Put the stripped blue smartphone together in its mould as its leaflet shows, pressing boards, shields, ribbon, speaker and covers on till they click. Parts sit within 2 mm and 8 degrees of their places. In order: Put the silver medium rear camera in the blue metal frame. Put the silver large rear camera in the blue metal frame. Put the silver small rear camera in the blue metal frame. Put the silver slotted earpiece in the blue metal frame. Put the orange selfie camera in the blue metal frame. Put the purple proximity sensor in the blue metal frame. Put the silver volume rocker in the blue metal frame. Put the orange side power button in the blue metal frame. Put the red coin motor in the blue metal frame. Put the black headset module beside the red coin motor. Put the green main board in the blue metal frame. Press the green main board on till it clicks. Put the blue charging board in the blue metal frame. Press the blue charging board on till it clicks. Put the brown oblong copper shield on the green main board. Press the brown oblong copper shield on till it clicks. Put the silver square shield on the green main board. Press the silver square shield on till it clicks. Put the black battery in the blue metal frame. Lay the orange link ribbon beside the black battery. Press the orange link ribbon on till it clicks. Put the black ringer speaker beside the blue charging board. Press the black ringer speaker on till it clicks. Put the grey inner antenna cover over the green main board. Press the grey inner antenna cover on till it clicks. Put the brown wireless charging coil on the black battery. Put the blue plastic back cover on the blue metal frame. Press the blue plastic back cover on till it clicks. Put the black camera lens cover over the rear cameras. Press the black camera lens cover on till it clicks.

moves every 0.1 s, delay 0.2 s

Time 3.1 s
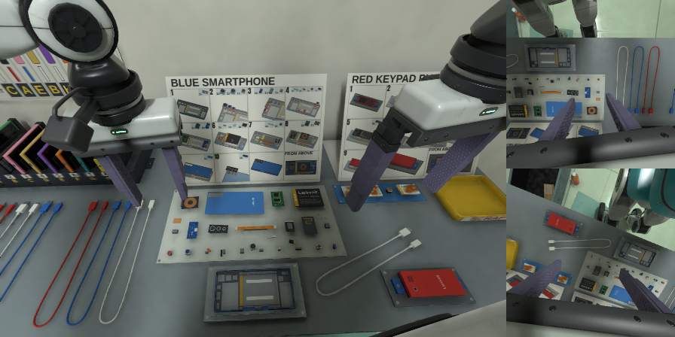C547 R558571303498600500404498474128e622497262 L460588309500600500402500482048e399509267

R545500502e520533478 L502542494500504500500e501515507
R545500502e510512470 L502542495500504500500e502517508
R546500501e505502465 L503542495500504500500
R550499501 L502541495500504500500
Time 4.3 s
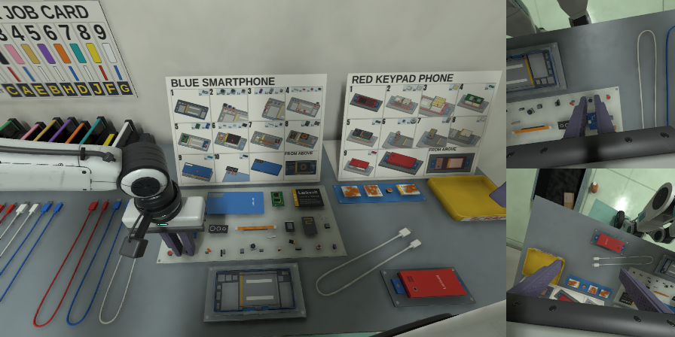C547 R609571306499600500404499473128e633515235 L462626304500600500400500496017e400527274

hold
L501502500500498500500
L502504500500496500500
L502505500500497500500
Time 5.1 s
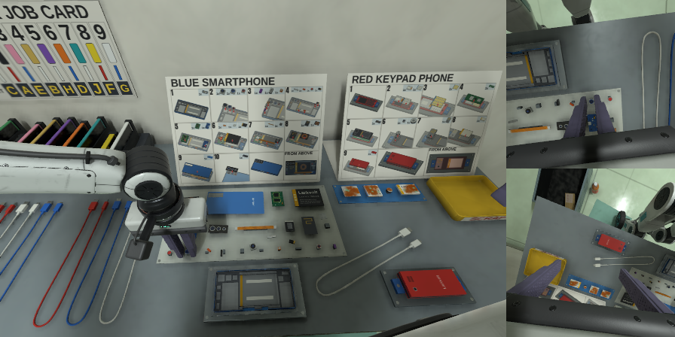C547 R609571306500600500404500474128e634515235 L462628304500600500400500492017e401528275

L500504500
hold
hold
L500500500500500500497
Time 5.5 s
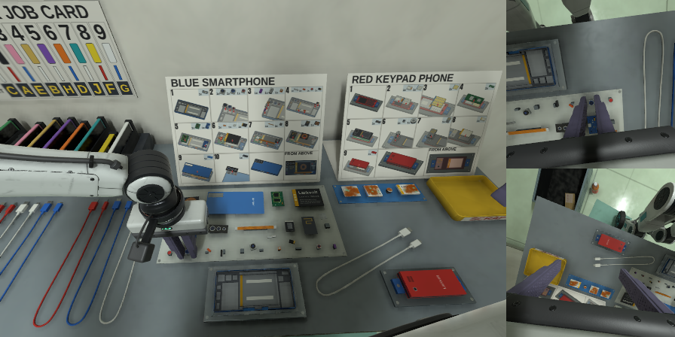C547 R609571306500600500404500474128e634515235 L462630304500600500400500492017e401529275

hold
hold
L500500500500500500497
hold
L500500500500500500497
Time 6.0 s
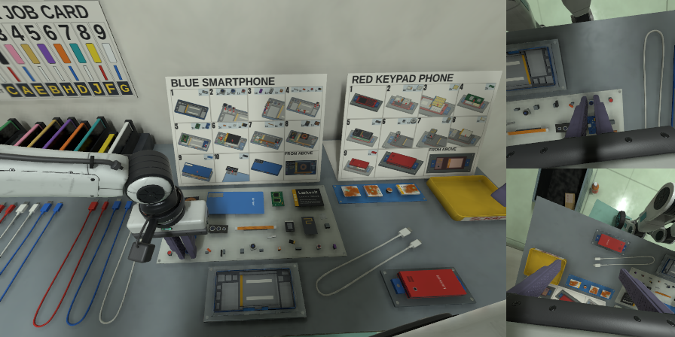C547 R609571306500600500404500474128e634515235 L462630305500600500400500492011e401530275

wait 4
L500497500e501495500
L501494499
L508491496
L518489491
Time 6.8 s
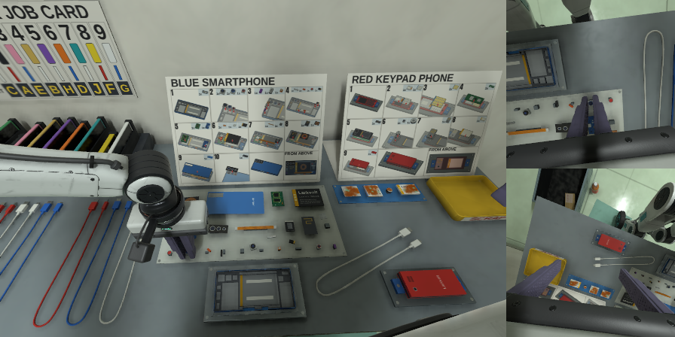C547 R609571306500600500404500474128e634515235 L462630304500600500400500492011e402529275

L528491485
L535494481
L538498480
L537502480499501500500e529500513
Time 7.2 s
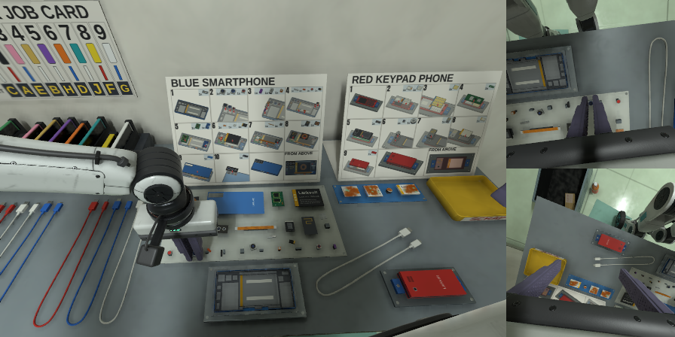C547 R609571306500600500404500474128e634515235 L472625300500600500400500492011e408526278

L529505484
L520507489
L510507495
L503506499
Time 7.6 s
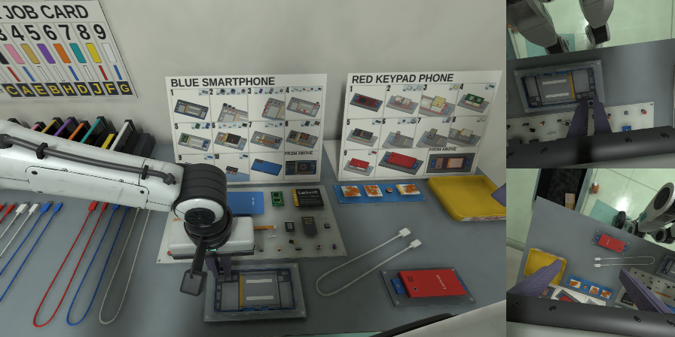C547 R609571306500600500404500474128e634515235 L486626292499600500400499493011e419527283

L500504500
hold
hold
L499503498
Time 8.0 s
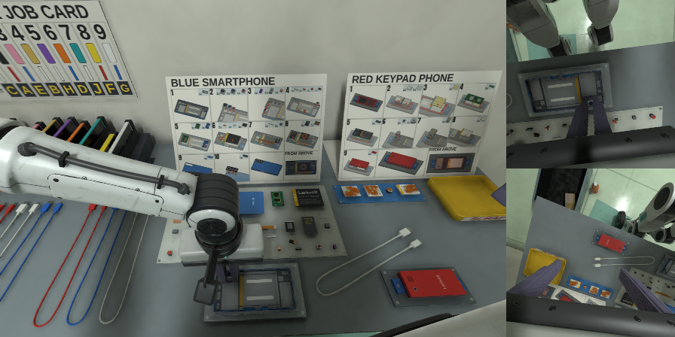C546 R609571306500600500404500474128e634515235 L487628291500600500400500493011e420528284

L499505497
hold
hold
hold
hold
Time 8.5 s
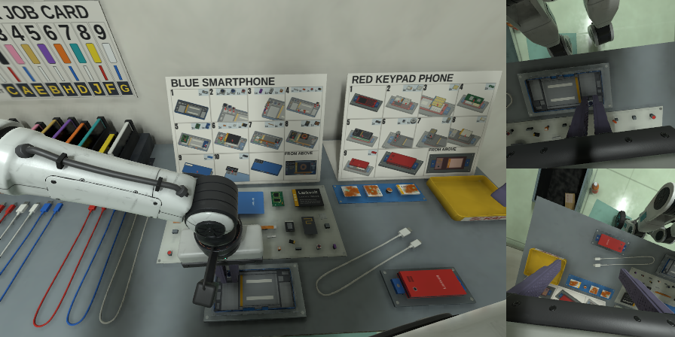C546 R609571306500600500404500474128e634515235 L487628291500600501400500493011e420528284

hold
L498505496
hold
L498505496
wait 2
L498505495
L497504494
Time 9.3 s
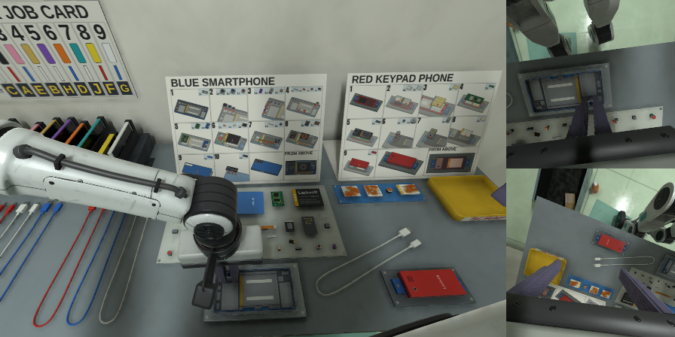C546 R609571306500600500404500474128e634515235 L487628291500600501400500493011e420528283

hold
L499503498499500500504
hold
hold
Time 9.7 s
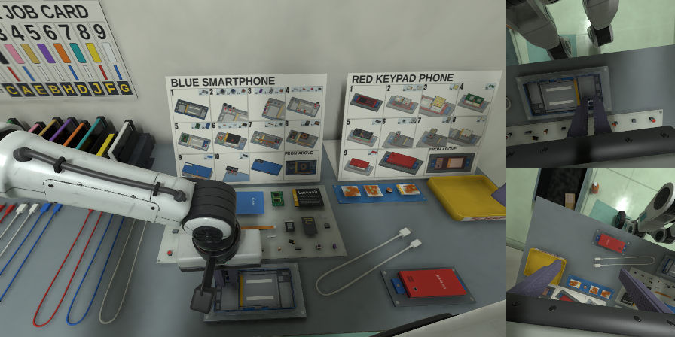C547 R609571306500600500404500474128e634515235 L487629290500600500400500493011e419529283

hold
hold
hold
L500498500
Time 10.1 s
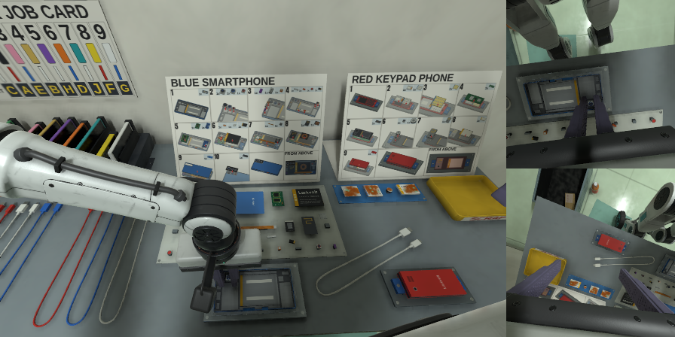C547 R609571306500600500404500474128e634515235 L487629290500600500400500493015e419529283

L500494501
L504492508500496500500
L510493516500492500504
L516495524500491500500
L519498529500491500500
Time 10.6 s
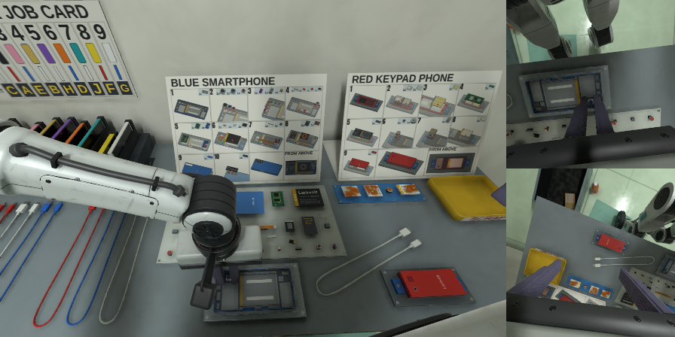C546 R609571306500600500404500474128e634515235 L487627291500600500400500491015e419528283

L520500531500491500500e523505506
L519502530501491500500e523504505
L514504524501491500500
L510506516501492500500
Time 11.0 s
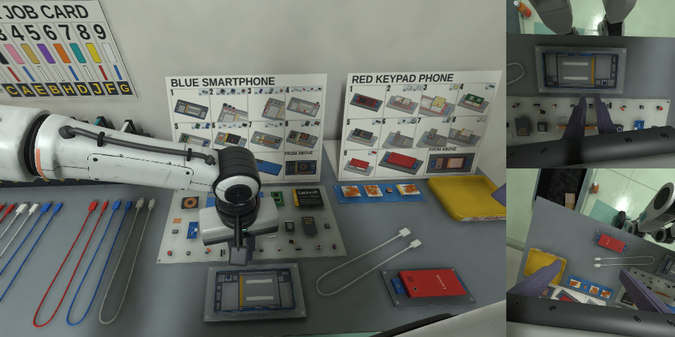C547 R609571306500600500404500474128e634515235 L495626303500600499403500477019e428530286

L505506509501495500500
L502506503
hold
L500501500
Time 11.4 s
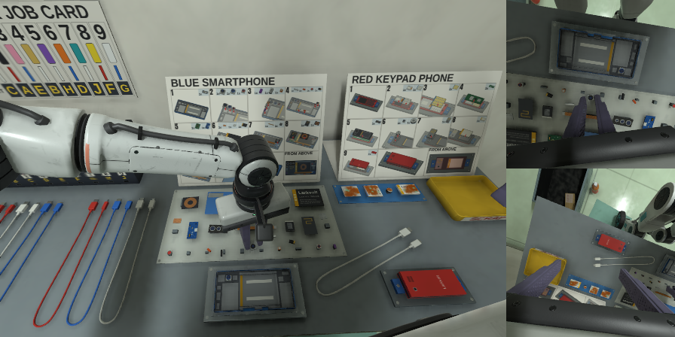C547 R609571306500600500404500474128e634515235 L499628311499600500406499466019e434533287

hold
hold
L500502499
L500504498
L500505498
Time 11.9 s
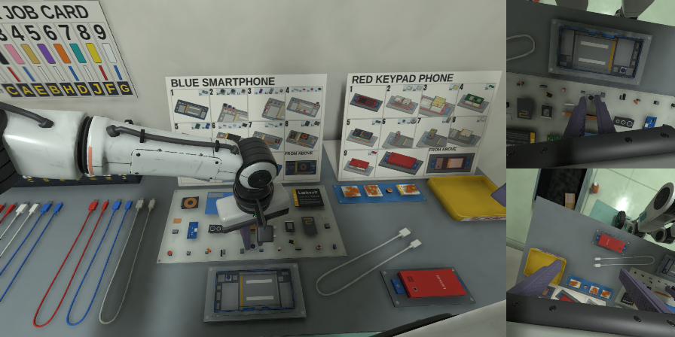C547 R609571306500600500404500474128e634515235 L500629311500600500406500466019e434533287

L500504499
L500504500
L500504500
hold
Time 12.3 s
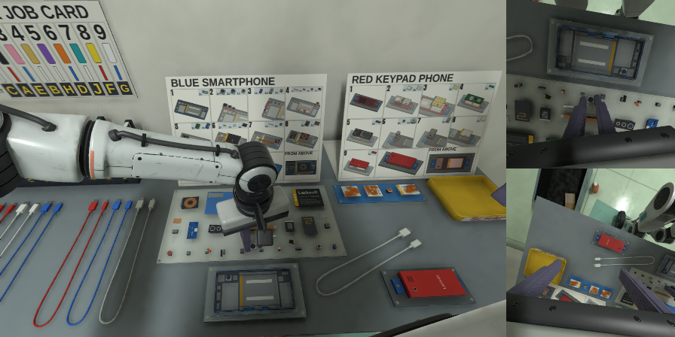C547 R609571306500600500404500474128e634515235 L500631310500600500406500466019e434534287

hold
L500500500500500500497
hold
hold
hold
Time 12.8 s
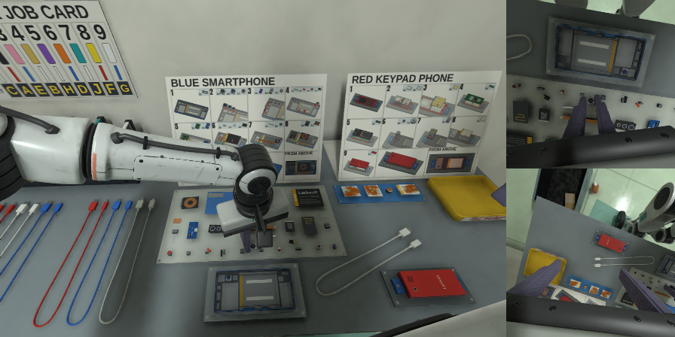C547 R609571306500600500404500474128e634515235 L500631310500600500406500466019e434535287

L500500500500500500497
hold
L500500500500500500497
hold
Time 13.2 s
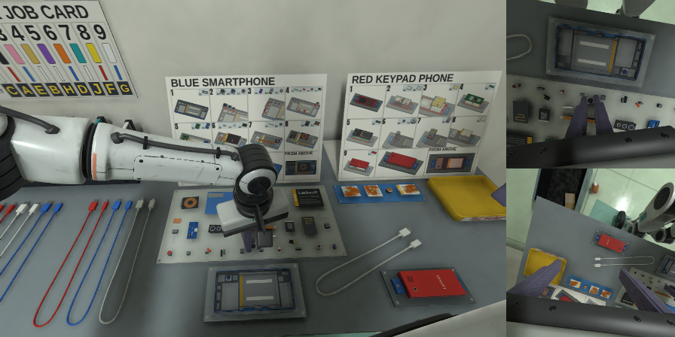C547 R609571306500600500404500474128e634515235 L500631310500600500406500466014e434535287

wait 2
L500494500
L499488499500501499500
L495486494500504500500
L489488488500507500500
L482491480500509500500
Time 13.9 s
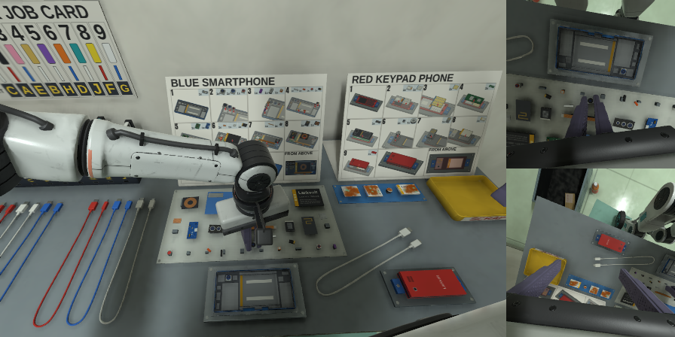C547 R609571306500600500404500474128e634515235 L499629310500600500406500467013e433533287

L476494474499509500500e473487493
L474498473499509500500
L475501474500509500500
L480503478500509501500
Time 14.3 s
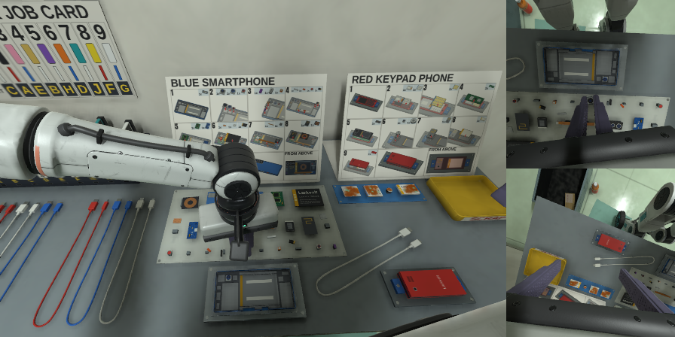C547 R609571306500600500404500474128e634515235 L491625300500600500402500480013e422528284

L486505485499508501500
L494506492499505500500
L498506497
hold
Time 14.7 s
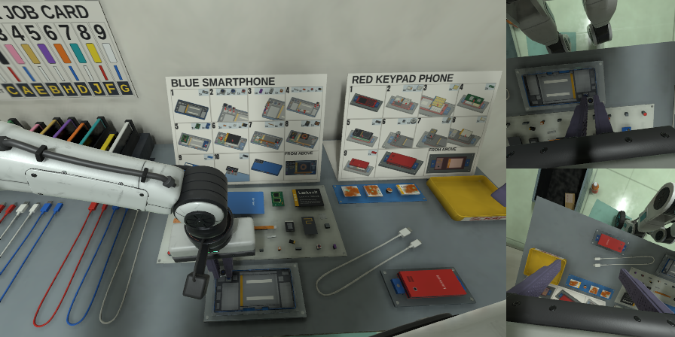C546 R609571306500600500404500474128e634515235 L483626292500600500400500492013e415527282

hold
L500501501
hold
hold
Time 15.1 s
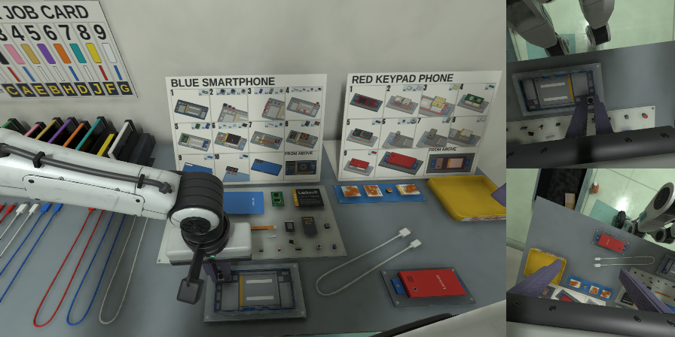C547 R609571306500600500404500474128e634515235 L483627292500600500400500493013e415528282

L500502500
L500504500
L500504500
hold
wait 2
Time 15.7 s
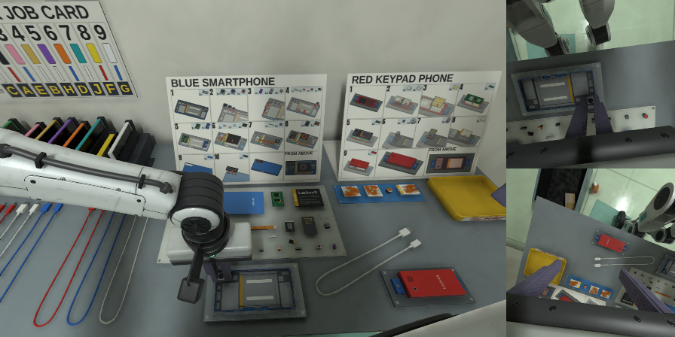C546 R609571306500600500404500474128e634515236 L483628292501600500400501493013e415528282

hold
L500504500500500501504
hold
hold
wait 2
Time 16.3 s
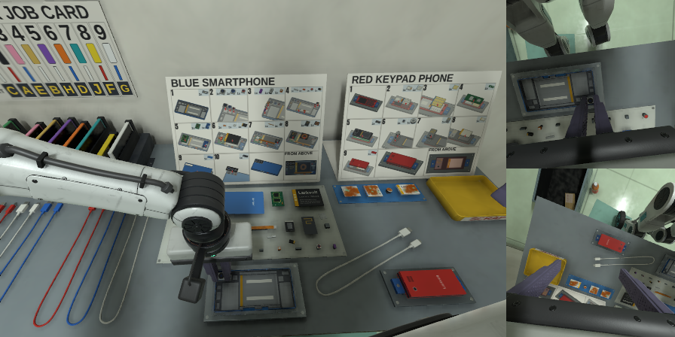C546 R609571306500600500404500474128e634515235 L483628292500600500400500493013e416528282

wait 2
L501501500
L501496500
L500485500
L496472500500500500540e493481494
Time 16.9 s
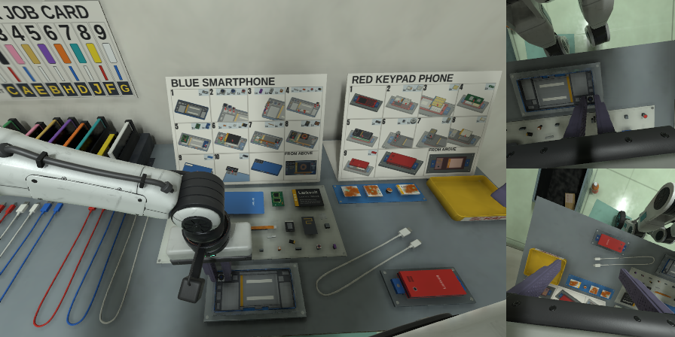C546 R609571306500600500404500474128e634515235 L483627292500600500400500493017e416528282

L489462499500500500540e484473488
L481457499500500500540
L472459498500500500540
L465464497500500500540
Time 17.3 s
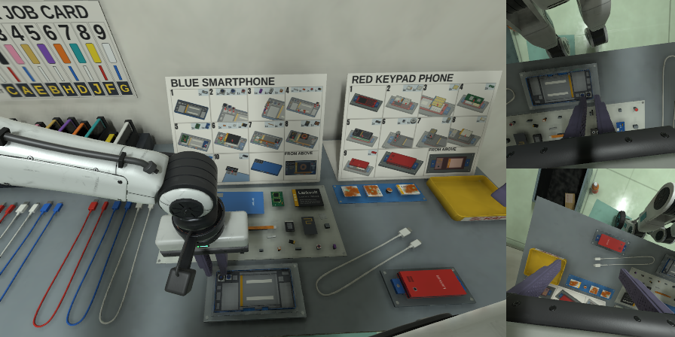C547 R609571306500600500404500474128e634515235 L481616292500600500400500493017e412521279

L459471497499500500521
L454478497
L451483497e464497464
L450487497e466499462
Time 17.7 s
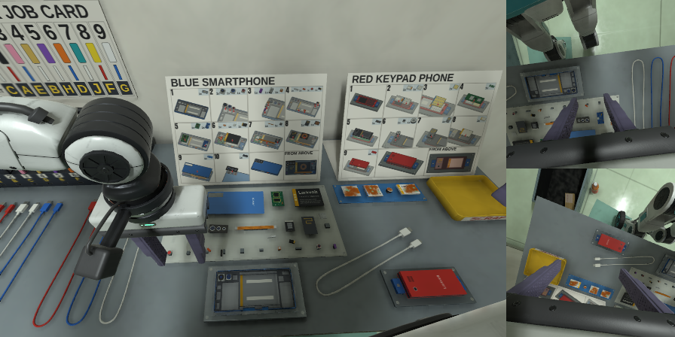C546 R609571306499600500404500474128e634515235 L464599291501600500400501493057e392513263

L450490497e469503461
L449493496e472507460
L449495497e475511461
L448497497e478512461
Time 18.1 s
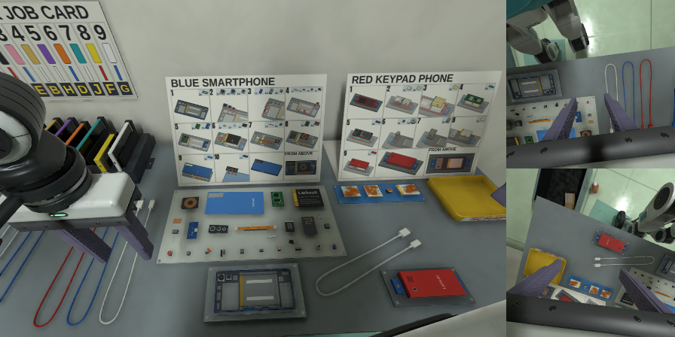C547 R609571306500600500404500474128e634515235 L442594289501600500400501493060e378514245

L448499497e482512462
L448500497e485513463
L448501497e489513467
L449501497
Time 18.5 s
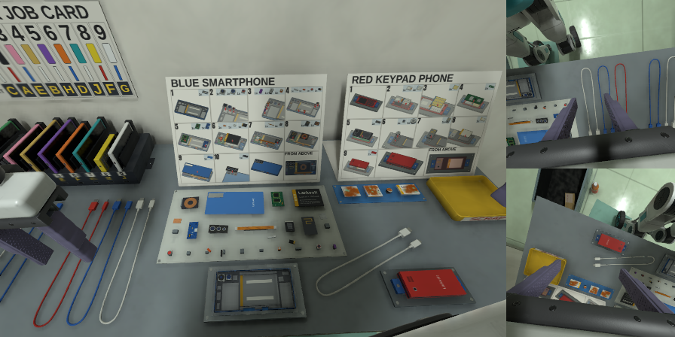C547 R609571306500600500404500474128e634515235 L422593288501600500400501493060e371519232

L453501497
L459501498
L469501499
L479500499
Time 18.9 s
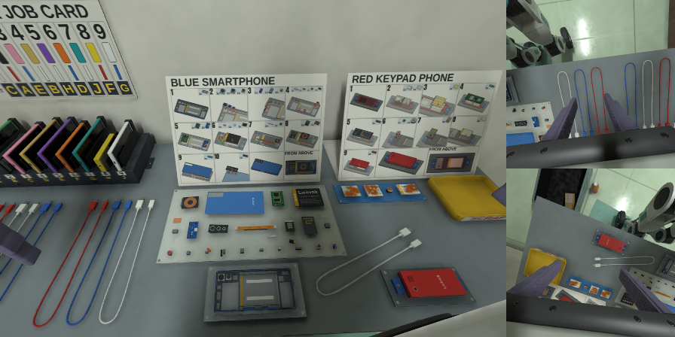C547 R609571306500600500404500474128e634515235 L398593286501600500400501493060e367526216

L490500500
L497500500
hold
hold
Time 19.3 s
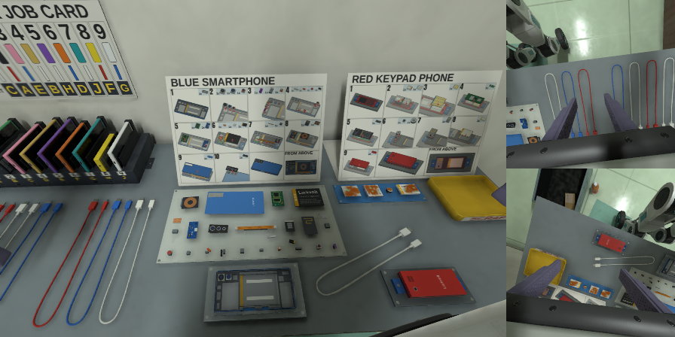C547 R609571306500600500404500474128e634515235 L391593286501600500400501493060e367527214

hold
hold
R499502501
R494507503499502501500e503506505
R488515505499503503500e504511510
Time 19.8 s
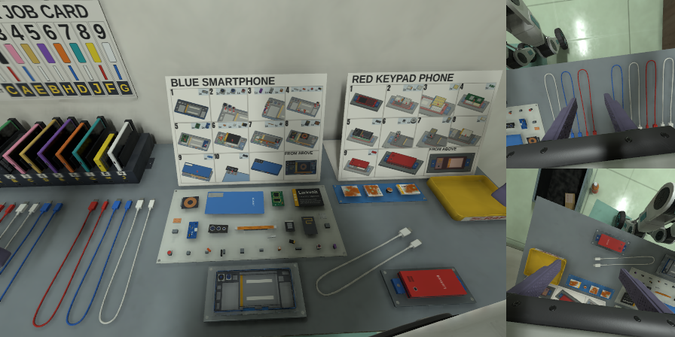C547 R609571306500600500404500474128e634515236 L391593285500600500400500493060e366527214

R481522508499504505500e505518515
R473528510498505505500e506523521
R463531512498506505500e505526527
R455533513497505506500e502528535
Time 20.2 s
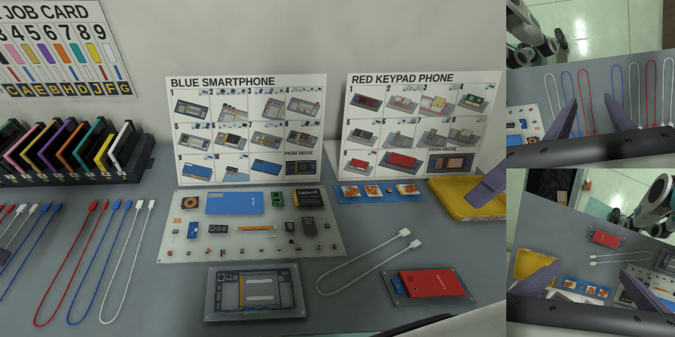C546 R601581309494600498402493480128e636523242 L391593286500600500400500493060e366527214

R448532512497504505500e499527540
R443530510498504504500e495523543
R440527506498503502500
R440523503498502500500e485515549 Le501500500
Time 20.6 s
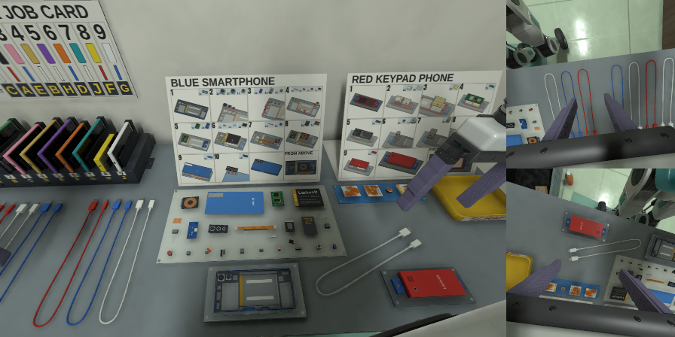C547 R579595314487599494402486487128e635534259 L391593285500600500400500493060e366527214

R443520499499502499500e481508548 Le500499499
R448516497501501497500e479501545
R455514494502501496500e477497542
R463511493503501496500e476492536 Le500500499
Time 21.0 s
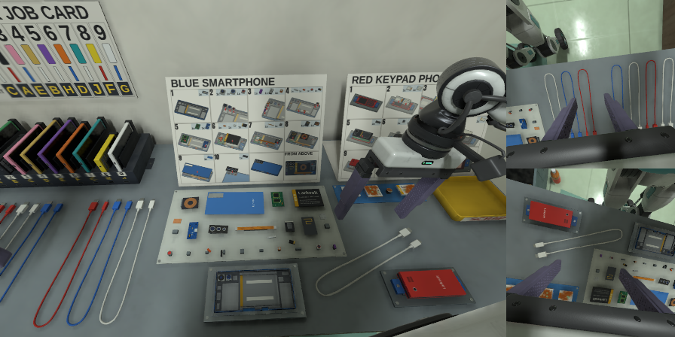C547 R554604314489599493401489490128e627539281 L391593285500600500400500493060e366527214

R472509493503501496500e477489529 Le500501499
R480507494503500496500e480488523
R486506495503500496500e483489518
R491504496503501497500e488491512
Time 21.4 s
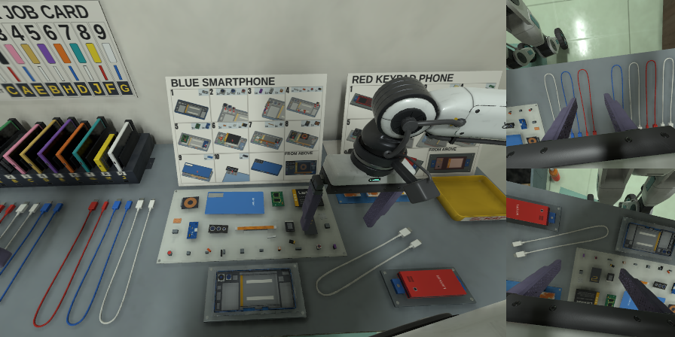C547 R542608311496600497401496491128e618536293 L391593285500600500400500493060e367527214

R495502498e493495506
R498501499500500499500
hold
hold
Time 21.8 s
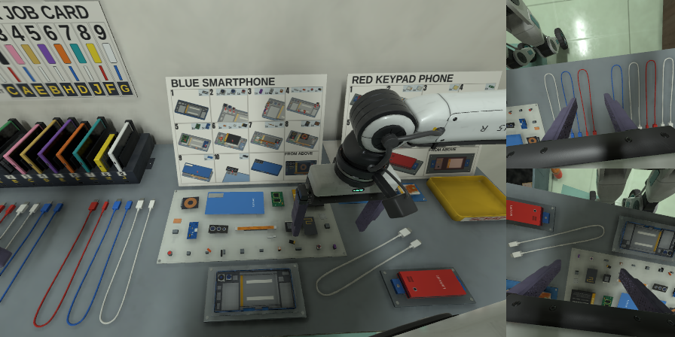C546 R538610310500600500400500491128e612532299 L391593286500600500400500493060e366527214

hold
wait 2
R500510499500500501460
R500522499500500501460
R500531499500500500460
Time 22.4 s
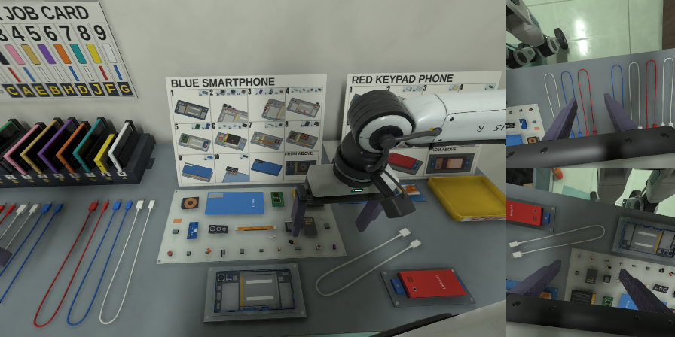C547 R538610310500600500400500491128e612532299 L391593285500600500400500493060e367527214

R499535499501500500460
R499529499501499500460
R500519500501499500460
R500510501500500500460
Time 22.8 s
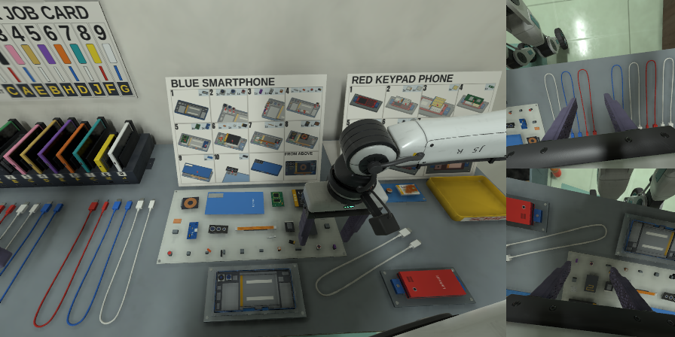C547 R538622309500600500400500491077e611537300 L391593285500600500400500493060e367527214

R500503500500500501477
hold
R500499500500500500500
hold
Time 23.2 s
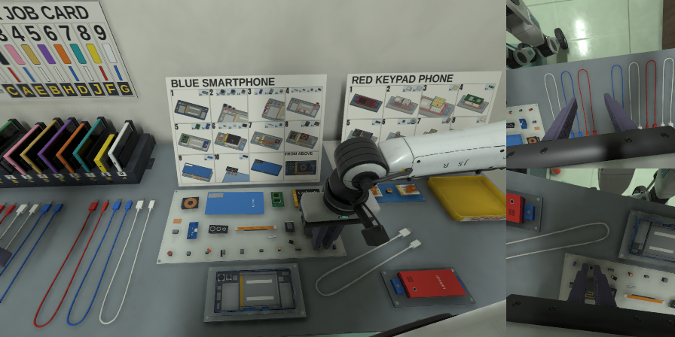C547 R538627309499600500400499491014e611540300 L391593285500600500400500493060e367527214

R500500500
R500500499500502500500
R499500498500503500500
R499502498
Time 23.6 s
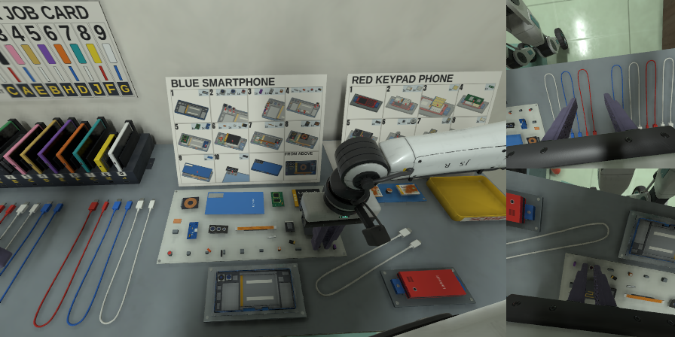C547 R538627309500600500400500491014e610540300 L391593285500600500400500493060e367527214

R500504499
R500504500
R500503500
R500502500
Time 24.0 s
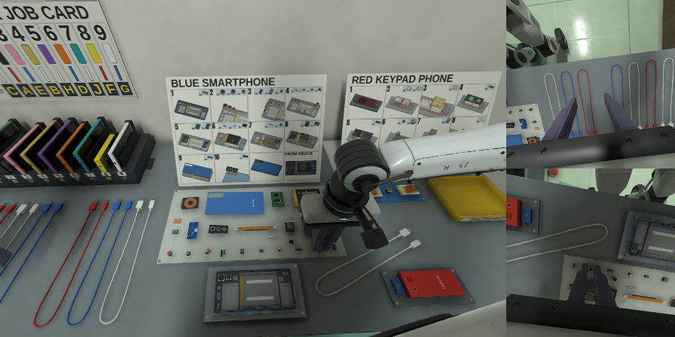C547 R538628309500600500400500493014e610540301 L391593285500600500400500493060e367527214

hold
hold
R500500500500500500497
hold
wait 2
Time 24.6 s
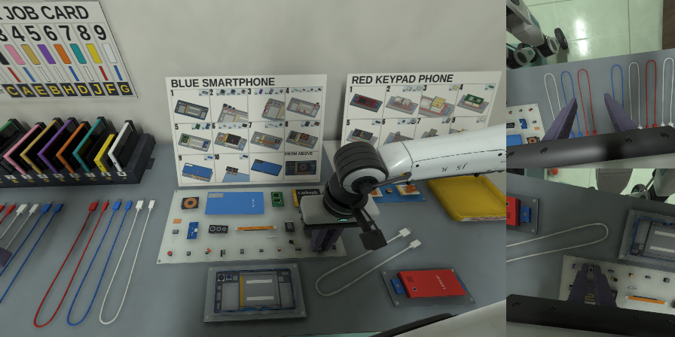C547 R538629309500600500400500493014e610540301 L391593285500600500400500493060e367527214

R500500500500500500497
hold
hold
hold
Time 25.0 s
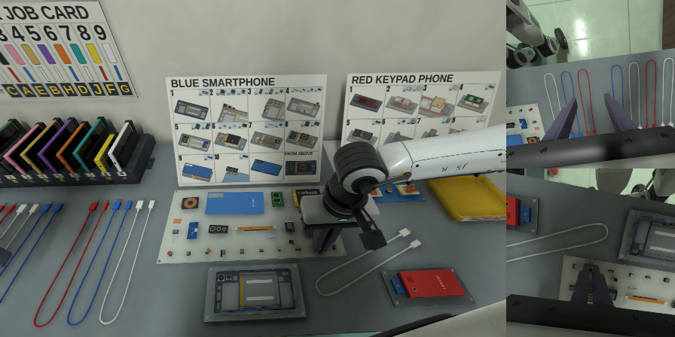C547 R538629309500600500400500493008e610540301 L391593285500600500400500493060e367527214

R500497500
R498494499
R489492496e491495508
R479491493e482494515
R468492489500501500500e469496522
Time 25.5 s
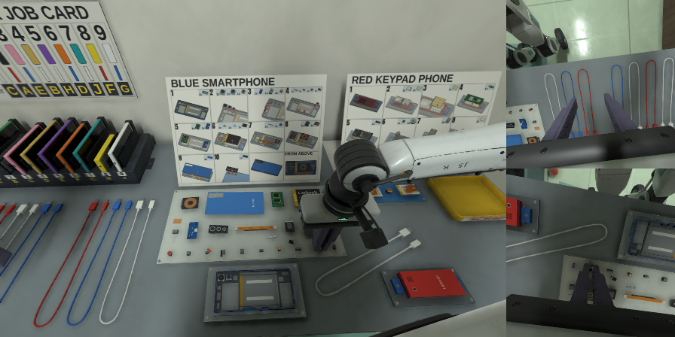C546 R536627308499600500400500493008e608539302 L391593285500600500400500493060e366527214

R460494486
R456496485
R455498484
R456499484
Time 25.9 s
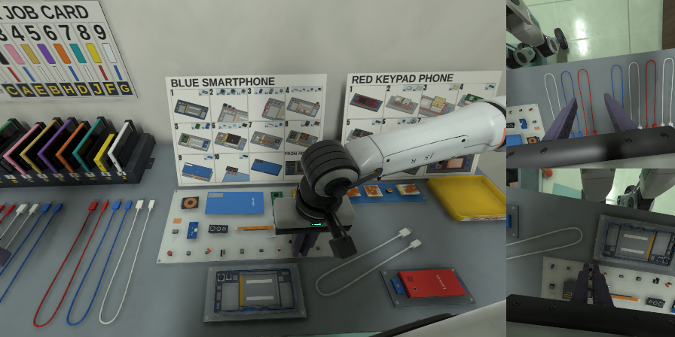C547 R520624302500600501400500494008e592538312 L391593285500600500400500493060e367527214

R456500485
R456501485
R459502485
R467503488500501501500
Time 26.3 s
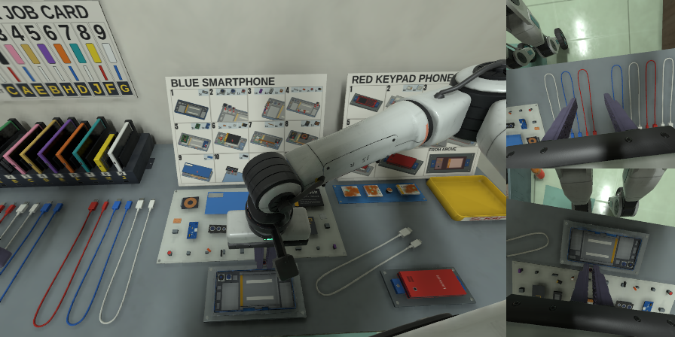C547 R503624296500600500400500494008e576540318 L391593285500600500400500493060e367527214

R476505492
R488506496
R497505499
R500503500
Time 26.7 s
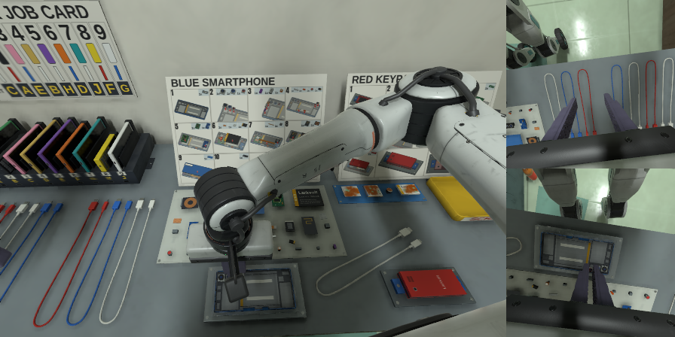C547 R490626291500600500400500495008e558543319 L391593285500600500400500493060e367527214

hold
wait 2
R500501500
R500502500
R500503500
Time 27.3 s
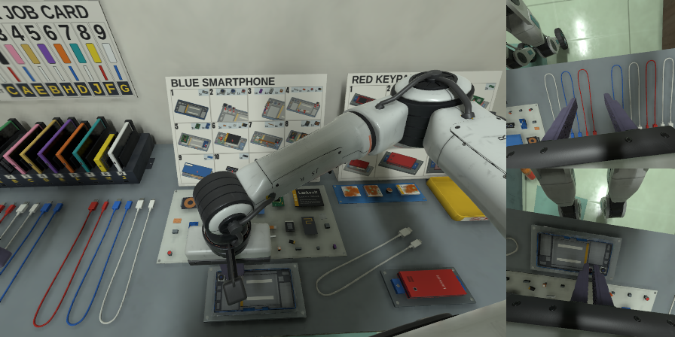C547 R490626291499600500400499495008e558544319 L391593285500600500400500493060e367527214

R500503500
hold
hold
hold
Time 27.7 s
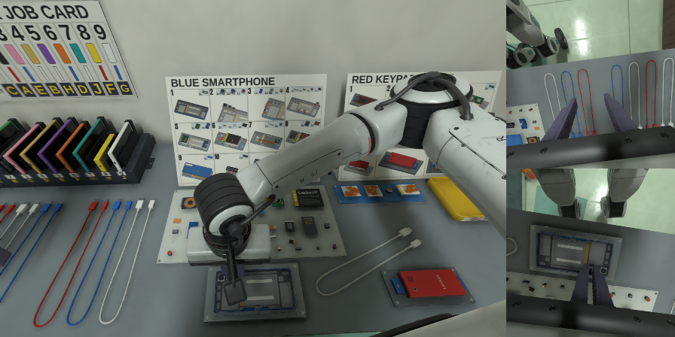C546 R490627291499600500400499495008e558544319 L391593285500600500400500493060e366527214

hold
hold
R500502500500500500504
hold
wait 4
